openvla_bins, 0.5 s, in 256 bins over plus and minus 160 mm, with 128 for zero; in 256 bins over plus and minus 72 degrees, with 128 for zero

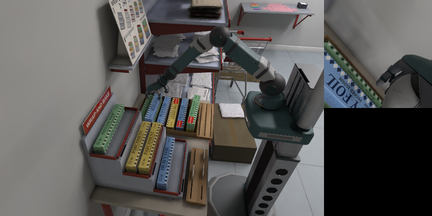R -55 -65 1448, 5 66 75, -98 -12 17, 36, tips 15 11 125, 15 82 125, 7 43 74. Base. Camera 1845, -1 -78 -62

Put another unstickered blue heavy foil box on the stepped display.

127 140 138 128 128 128 97 128 128 128 128 128 128 128 128 128 128 128 128
